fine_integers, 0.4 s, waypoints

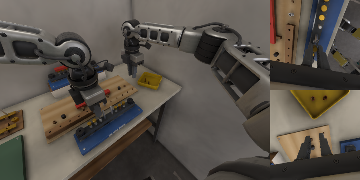R 559 -187 78, 0 0 -100, -94 -33 0, 22. L 371 10 91, 0 0 -100, -94 -33 0, 11. Base. Camera 118 -30 385, 70 -27 -67, -36 -93 0
55885,-18671,7838,-25631,18163,20,2170,37103,1027,9104,-25618,18166,5,1137,0,0,0

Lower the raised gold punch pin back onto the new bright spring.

55878,-18673,7839,-25628,18163,7,2171,37063,948,7359,-25600,18190,-36,36,-22,2,2
